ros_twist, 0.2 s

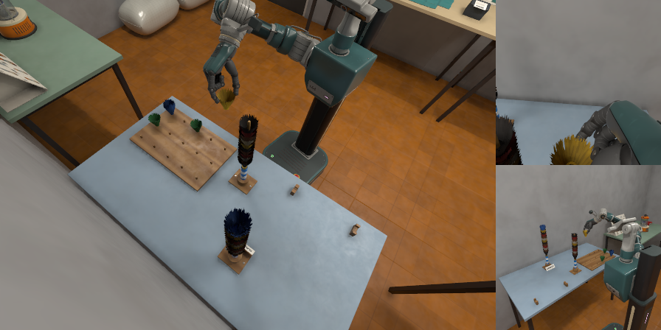R 565 -73 393, 8 44 -89, 99 -17 1, 32, tips 15 14 125, 15 79 125, 6 43 69, -10 41 62, -22 40 56. Base. Camera 904 331 898, -38 -32 -87, -72 69 6

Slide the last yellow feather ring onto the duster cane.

twist: {linear: {x: 0.018, y: 0.158, z: 0.169}, angular: {x: -0.01, y: 0.02, z: 0.19}}
gripper: {position: 0.017}
thumb: {thumb_x: 0.000, thumb_y: 0.000, thumb_z: 0.000}
index: {index_x: 0.000, index_y: 0.000, index_z: 0.000}
middle: {middle_x: 0.000, middle_y: 0.000, middle_z: 0.000}
ring: {ring_x: 0.000, ring_y: 0.000, ring_z: 0.000}
little: {little_x: 0.000, little_y: 0.000, little_z: 0.000}
cmd_vel: {linear: {x: 0.000, y: 0.000}, angular: {z: 0.00}}
